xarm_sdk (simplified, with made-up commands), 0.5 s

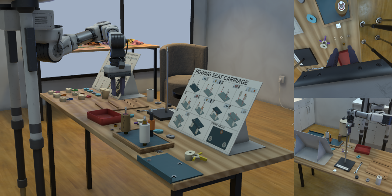R 473 -216 173, 1 0 -100, -100 2 -1, 30. Base. Camera -299 -1731 539, 51 83 -23, 85 -52 0
arm.set_servo_cartesian([472.8, -215.7, 173.1, -179.6, 0.0, -91.4])
arm.set_gripper_position(233)
base.move(0.0, 0.0, 0.0)

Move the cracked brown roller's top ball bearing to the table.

arm.set_servo_cartesian([448.3, -326.6, 165.6, -179.9, 0.2, -91.4])
arm.set_gripper_position(248)
